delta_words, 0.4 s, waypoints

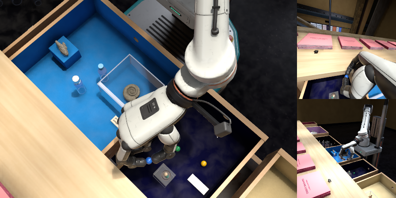R -1 780 114, 4 92 -38, -97 -5 -23, 2, tips 25 48 154, 26 81 157, 9 62 96, -14 59 86, -31 57 78. Camera 960, 0 95 32, 100 0 0

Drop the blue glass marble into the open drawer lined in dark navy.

R right 78 down 24 away 39 tipaway 8 ccw 14 tipleft 2 close 2t501504499i501496498m500501497r500501497l501501498
